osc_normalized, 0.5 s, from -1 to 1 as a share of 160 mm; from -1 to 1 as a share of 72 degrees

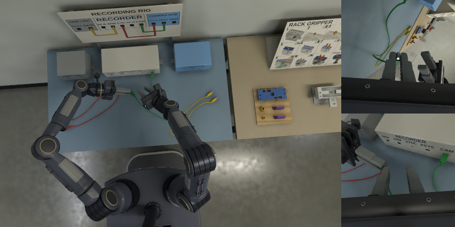R 562 -10 173, 57 55 -61, 49 -82 -29, 29. L 574 72 129, -7 -91 -42, 32 -42 85, 8. Base. Camera 302 -122 1378, 11 -1 -99, -10 -100 0

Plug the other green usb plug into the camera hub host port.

[0.005, 0.000, 0.000, 0.000, 0.000, 0.000, 0.48, 0.167, -0.208, 0.153, -0.094, -0.201, -0.166, 1.00, 0.000, 0.000, 0.000]
